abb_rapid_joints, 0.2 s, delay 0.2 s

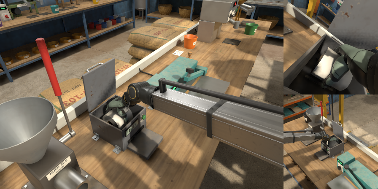R joints 14 77 195 188 14 -38 -22, 911 -165 799, 5 0 -100, 100 0 5, 96, tips 15 -9 123, 21 103 124, 4 101 125, -13 101 122. Torso joints 670. Camera 450 292 1407, 46 -66 -59, -82 -57 -1
MoveAbsJ [13.7,76.5,194.9,188.1,14.3,-38.3,-21.8], vmax, fine, tool0;
g_MoveTo 96.0;
Set_thumb [15.3,-9.4,123.2];
Set_index [20.9,103.1,124.2];
Set_middle [4.0,100.8,125.5];
Set_ring [-12.5,101.0,121.9];
Set_torso [669.9];

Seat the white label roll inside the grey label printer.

MoveAbsJ [13.7,74.7,198.3,191.6,14.8,-36.5,-22.5], vmax, fine, tool0;
g_MoveTo 81.7;
Set_thumb [14.2,29.0,125.1];
Set_index [20.2,82.1,127.9];
Set_middle [3.9,84.2,125.3];
Set_ring [-12.5,90.4,123.6];
